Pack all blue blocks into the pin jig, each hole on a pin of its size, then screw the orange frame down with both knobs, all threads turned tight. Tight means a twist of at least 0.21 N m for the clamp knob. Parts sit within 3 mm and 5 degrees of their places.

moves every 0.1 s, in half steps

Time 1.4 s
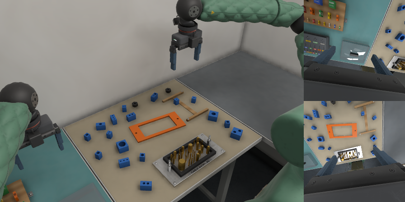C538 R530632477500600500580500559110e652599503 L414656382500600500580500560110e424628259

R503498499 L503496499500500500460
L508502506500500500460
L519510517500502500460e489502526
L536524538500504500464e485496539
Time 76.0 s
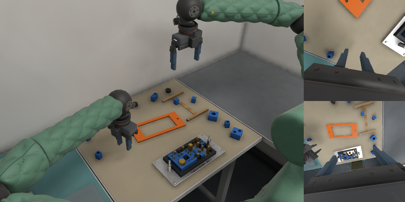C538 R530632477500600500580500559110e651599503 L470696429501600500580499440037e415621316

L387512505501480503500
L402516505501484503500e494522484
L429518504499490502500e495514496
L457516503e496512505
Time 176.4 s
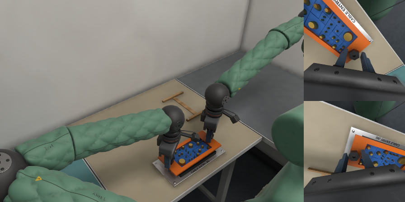C538 R556700444500600500472500404040e658601503 L513700412500600500472500404040e418617334

R501498498500388500500e501538518 L501496498500388500500e510476502
R501498498500388500500 L501498498500386500500
R501498498500388500500e499534517 L501498498500388500500e511476505
R501498498499388502500 L503498499500388500500
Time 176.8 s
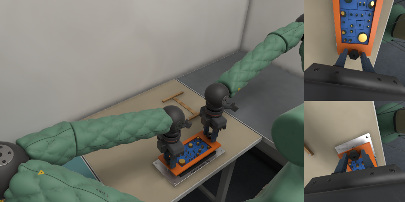C538 R556700444500600500545500410040e659608506 L513700412500600500546500411040e420611334

R501498498499390502500e501532513 L503496499500390500500e512474503
R501498498500390500500 L501498498500390500500
R502498496500388500500e494530513 L501498498500388500500e514472502
R501498498500388500500 L501498498500388500500
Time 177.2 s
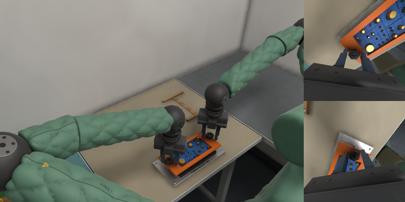C538 R556700444500600499596500474040e659614509 L513700412500600500597500475040e424604334

R501498498500390500500e497528512 L503496499500390500500e514472504
R503498499500388500500 L501498498501388498500e516470503
R501498498500388500500 L501498498500388500500
R501498498500388500500e495530511 L501498498500390500500e519470506
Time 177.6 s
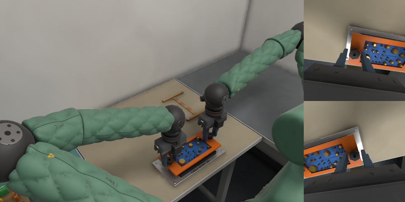C538 R556700444501600499578500562040e659619511 L513700412500600500578500563040e427596334

R501498498500388500500 L500498500500390500500
R501498498500390500500e497526507 L501496498500388500500e523466503
R501498498500398500500 L501496498500396500500
R501498498500434500500 L501496498502434501500
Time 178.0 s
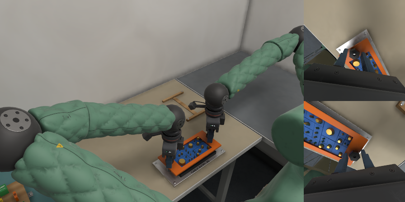C538 R556700444501600500512500599040e659624512 L513700412500600500511500599040e433588334

R501498498500476500500
Re497500501 L501498498500496500500
hold
hold
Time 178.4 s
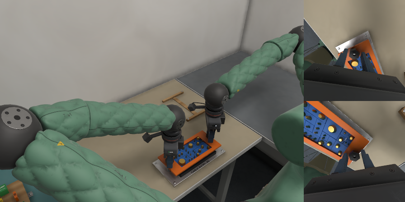C538 R556701444501600500507500600040e659624512 L513700412500600500506500600040e433587334

R501498498502500501460 L501498498500502500460
L501498498
hold
hold
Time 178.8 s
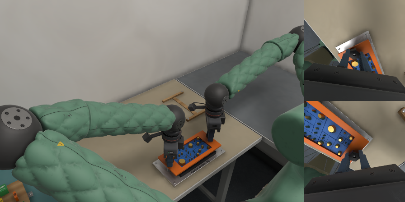C538 R556701444501600500507500600027e659624512 L513700412500600500507500600027e433587334

R501496498500506500500 L501498498500504500500
R499496497500542500500 L501498498500540500500e489518504
R499498497500584500500e499486497 L501498498500584500500
R499498497500606500500 L501498498500606500500
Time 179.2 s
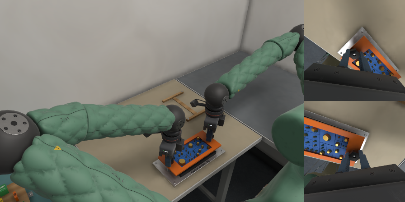C538 R556701444501600500548500588027e659622512 L513700412500600500547501588027e431590334

R499498497500610500500e500484496 L501498498500612500500e472546505
R499498497499610502500 L501498498500610500500
R499498497500612500500e501480494 L501498498500612500500e476542505
R499498497500610500500 L502498501500612500500
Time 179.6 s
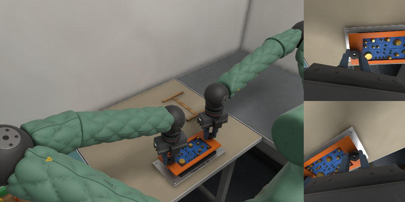C538 R556701444501600499597500523027e659618510 L513700412500600500597500524027e426599334

R499498497500612500500e499480493 L502498501500612500500e479538508
R499498497500610500500 L502498501500612500500
R499498497502610501500e497478492 L503498499500610500500e482536507
R499498497500610500500e495476491 L503498499500610500500
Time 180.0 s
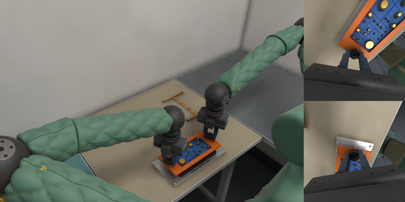C538 R556701444500600499588500452027e659613508 L513700412500600500588500453027e422606334

R499498497500612500500 L504498500500612500500
R501498498502610501500e493476490 L504498500500610500500e487534510
R501498498502610501500e492470488 L504498500500612500500
R501498498500612500500 L505498498500612500500
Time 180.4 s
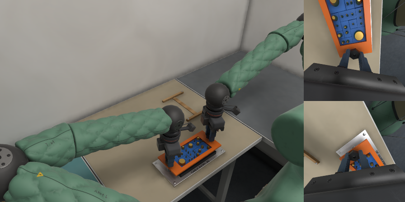C538 R556701444499600500512500401027e659606505 L513700412500600500512500401027e420613334

R501498498500608500500e490472489 L505498498500610500500e490532509
R501498498500610500500 L505498498500612500500
R501498498500610500500e487470485 L505498498500610500500e492528508
R501498498500610500500 L503498497500610500500
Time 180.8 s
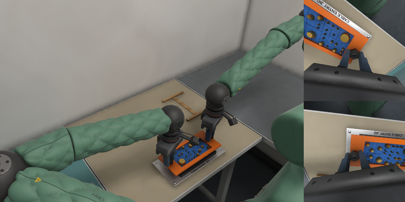C538 R556701444499600500443500418027e658599502 L513700412500600500443500418027e417619335

R501498498500612500500e485468485 L504498495500614500500e495528507
R501498498501612498500 L504498495500614500500
R501498498500610500500e484468482 L504498495500610500500e492528508
R501498498500612500500 L504498495500612500500
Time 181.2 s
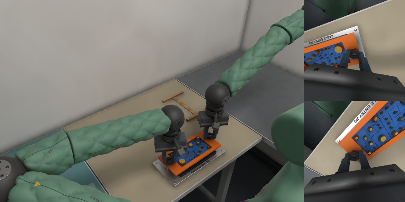C538 R556701444499600501401499489027e656591497 L513700412500600500401500489027e416624336

R501498498501610498500e481464479 L502498495500610500500e493526506
R501498498500604500500 L502498495500606500500
R501498498500564500500 L502498496500566500500
R501498498500524500500 L502498496500524500500
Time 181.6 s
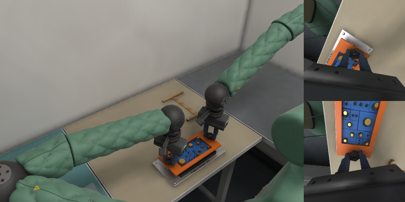C538 R556701444500600501417500556027e654584493 L513700412500600500418500557027e415628336

hold
hold
R501498498500500500513 L502498496500500500513
hold
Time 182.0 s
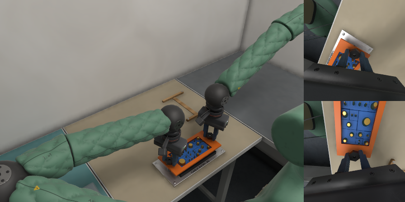C538 R556701444500600501418500557039e654583493 L513700412500600500418501557040e415629336

hold
hold
R501496498500496500500 L501498498500494500500
R501496498500460500500e497516512 L501498498500460500500e502490501
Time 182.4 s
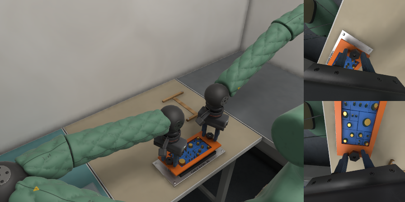C538 R556701444500600501415500552040e654584493 L513700412501600500415501552040e415629336

R501498498500418500500 L503498499500418500500
R503500499500396500500e504546530 L503496499500396500500e505482502
R502500501500390500500 L503498499500390500500
R500498500500390500500e506544527 L503496499500390500500e506480501
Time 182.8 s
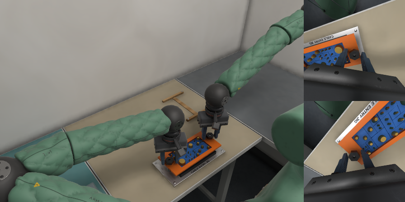C538 R556701444500600501403500477040e656591498 L513700412501600500403501477040e416624335

R501498498500390500500 L501498498500388500500
R501496498500390500500e505540524 L501498498500390500500e506480501
R501498498500388500500 L501498498500388500500
R501498498500390500500e502538521 L502496501500390500500e507480503
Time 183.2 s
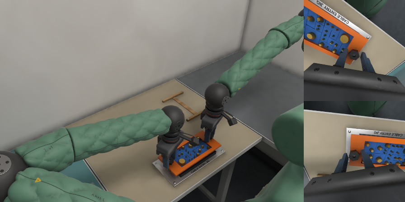C538 R556701444500600500452500412040e658599502 L513700412501600500452501412040e417619335

R501500498500388500500 L500498500500388500500
R501498498500390500500e504536517 L501496498500390500500e510478502
R501498498499390502500 L501498498500390500500
R501496498500388500500e502534516 L503496499500388500500e511474505
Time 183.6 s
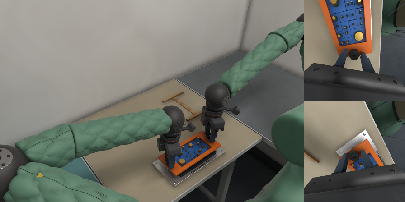C538 R556701444499600500534500406040e659607506 L513700412500600501534500406040e419613334

R501498498500388500500 L503498499500388500500
R501498498500388500500e498532514 L501498498500388500500e511474505
R501498498500388500500 L501498498500388500500
R501496498500390500500e497528512 L501496498500390500500e512474503
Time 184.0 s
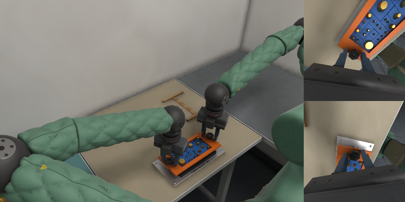C538 R556701444500600500593500462040e659613508 L513700412500600500593500462040e422606334

R502498496500388500500 L501498498500390500500e514472502
R502498496500388500500e497528512 L501498498500388500500
R503498499500390500500 L501498498500390500500
R501498498500388500500e495528511 L501496498501388498500e517472501
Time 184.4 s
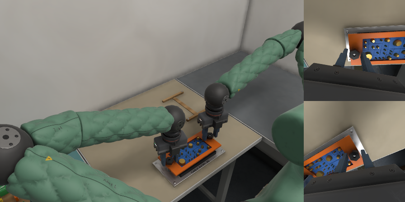C538 R556701444500600499589500545040e659619510 L513700412500600500590500544040e426599334

R501500498500390500500 L501498498501390498500
R501496498500388500500e496526509 L501496498500388500500e522468505
R501498498500394500500 L501498498500392500500
R501498498500398500500e495522507 L503496499500398500500e523466508
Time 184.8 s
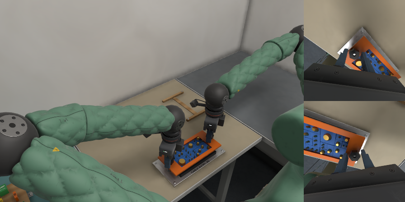C538 R556701444501600499528500596040e659623512 L513700412500600500528500596040e430591334

R500498500500434500500 L501498498500434500500
R501496498500474500500
hold
L501498498500500500500
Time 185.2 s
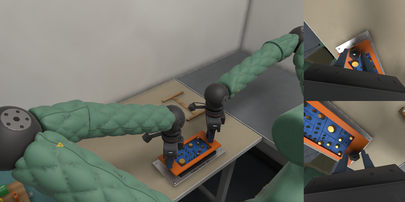C538 R556701444501600499508500600040e659625512 L513700412500600500508500600040e433588334

hold
R501498498502502501460 L501498498500500500460
hold
R501498498500500500500
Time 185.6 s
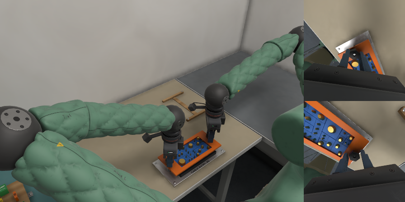C538 R556701444501600500508500600037e659625512 L513700412500600500508500600027e433588334

hold
hold
hold
R501498498500504500500 L501496498500506500500
R501498498500540500500 L501496498502540501500
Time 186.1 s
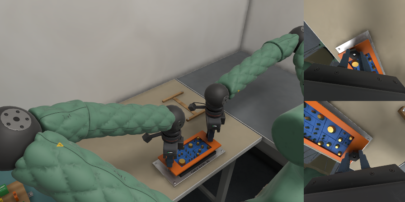C538 R556701444501600500509500600027e659625512 L513700412500600500510500600027e433588334

R499498497500582500500e497488497 L501498498502582501500e479536504
R499498497500604500500 L501498498500604500500
R499498497500612500500e500482496 L501498498500610500500e473544506
R501498498500610500500e499480493 L501498498500610500500
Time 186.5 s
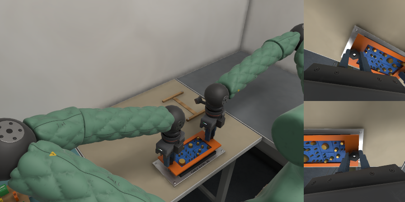C538 R556701444501600500565500576027e659621511 L513700412500600500565500576027e428596334

R501498498500610500500 L501498498500610500500
R501498498500610500500e498482495 L503498499500610500500e480540506
R499498497500610500500 L503498499500612500500
R499498497500610500500e496480494 L503498499500610500500e482536505
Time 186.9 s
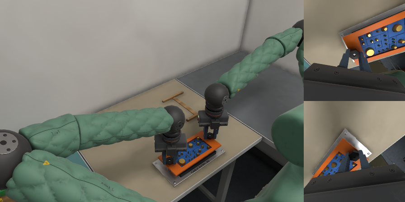C538 R556701444500600499600500503027e659616509 L513700412500600500600500503027e424604334

R499498497500612500500e497476492 L503498499500612500500
R501498498500612500500 L503498499500612500500
R501498498500610500500e494480493 L503498499500610500500e486534507
R501498498500612500500 L504498500500612500500
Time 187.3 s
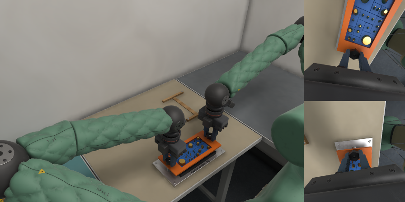C538 R556701444500600499568500427027e659610507 L513700412500600500568500427027e421610334

R501498498500610500500e493474490 L504498500500610500500e489530506
R501498498500612500500 L505498498500612500500
R501498498500610500500e490474489 L505498498500610500500e489530506
R501498498500612500500 L505498498500612500500
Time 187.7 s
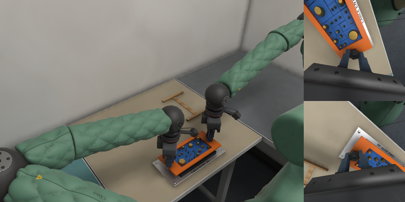C538 R556701444499600500480500402027e659603504 L513701412500600500480500402027e418616335

R501498498500612500500e486470487 L503498497500610500500e493528506
R501498498500610500500 L503498497500610500500
R501498498500610500500e485468485 L503498497500612500500e495528507
R501498498500612500500 L503498497500612500500
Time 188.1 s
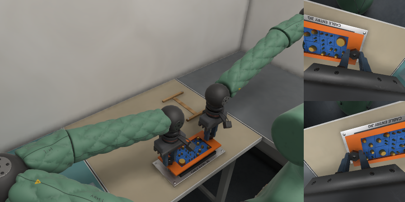C538 R556701444499600500414500450027e657596500 L513701412500600500414500450027e417622335

R501498498500612500500e484468482 L504498495500610500500e493528506
R501498498500612500500 L504498495500612500500
R501498498500610500500e481464479 L502498495500612500500e493526506
R501498498500600500500 L502498496500600500500
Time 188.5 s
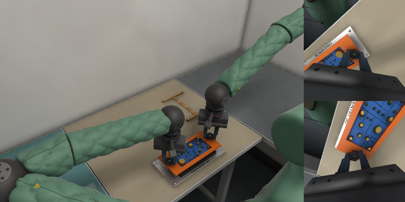C538 R556701444500600501405500531027e655587495 L513701412500600500405500531027e415627336

R501498498500564500500 L502498496500564500500
R501498498500526500500 L502496496500526500500
hold
hold
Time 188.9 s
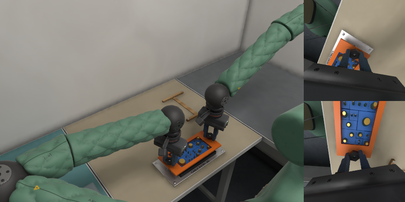C538 R556701444500600501418500557027e654584493 L513701412500600500418500557027e415629336

R501498498500500500513 L502496496500500500513
hold
hold
hold
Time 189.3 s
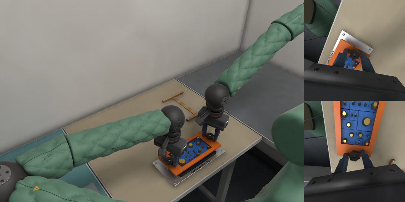C538 R556701444500600501418500557040e654584493 L513700412500600500418500557040e415629336

R501498498500494500500 L501500498500494500500
R501498498500458500500 L501500498500458500500e503492499
R501498498500418500500e501536522 L503498499500418500500
R502498501500398500500 L504496500500396500500
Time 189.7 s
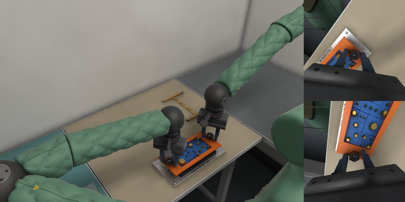C538 R556701444500600501404500529040e655587495 L513701412500600500404500529040e415626336

R502498501500390500500e505544528 L503496499500390500500e505484502
R501498498500388500500 L501498498500388500500
R499498497500388500500e503542523 L501498498500388500500e506480501
R501498498500388500500 L501498498500388500500
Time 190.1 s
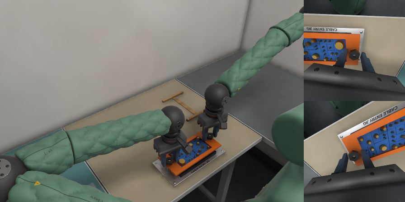C538 R556701444500600500414500448040e657596500 L513701412501600500415500448040e416622335

R501498498500388500500e504540521 L501496498500388500500e508478501
R501498498500388500500 L503496499500388500500
R501498498499390502500e503536519 L502498501500390500500e507478503
R501498498499390502500 L500498500500390500500
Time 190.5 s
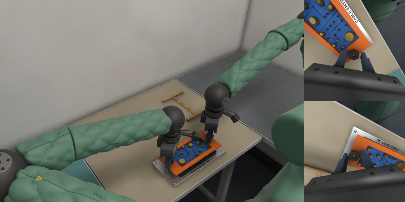C538 R556701444500600500482500402040e658604504 L513701412501600500482500402040e418616335

R501496498500390500500e502536516 L501496498500390500500e508478501
R501498498500388500500e498534514 L502498496500388500500
R501498498500390500500 L501498498500390500500
R501498498500388500500e500534515 L503498499500388500500e511476505
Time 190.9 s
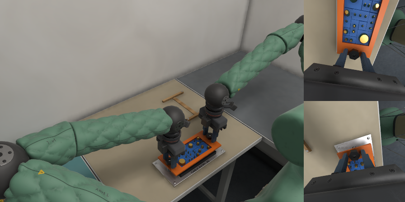C538 R556701444500600500562500421040e659610507 L513701412500600500562500421040e421610334

R501498498500390500500 L501498498500390500500
R503498499500388500500e499530513 L501496498500388500500e512474503
R503498497500390500500 L501496498500390500500
R502498496500390500500e498528510 L503496499500390500500e515470506
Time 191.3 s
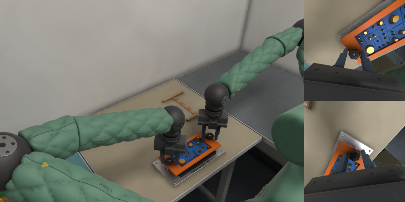C538 R556701444500600499599500483040e659616510 L513700412500600500599500484040e424604334

R501500498500390500500 L501498498500390500500
R501498498500388500500e496526509 L501498498500388500500e516470503
R501498498500388500500 L501498498500388500500
R501496498500388500500e496524509 L501498498500388500500e520468504
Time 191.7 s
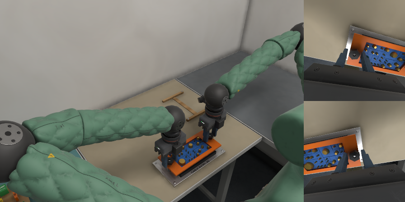C538 R556701444501600500571500570040e659621511 L513701412500600500571501570040e428596334

R500498500500390500500 L501498498502390501500
R501498498500398500500e497522507 L501496498502398501500e520468504
R501498498500434500500 L501498498500434500500
R501496498500476500500 L501496498500478500500
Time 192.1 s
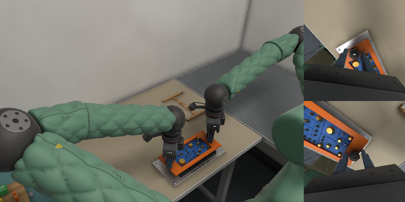C538 R556701444501600500513500599040e659625512 L513700412499600500513500599040e432589334

hold
L501498498
R499498497500502500460 L501498498500500500460
hold
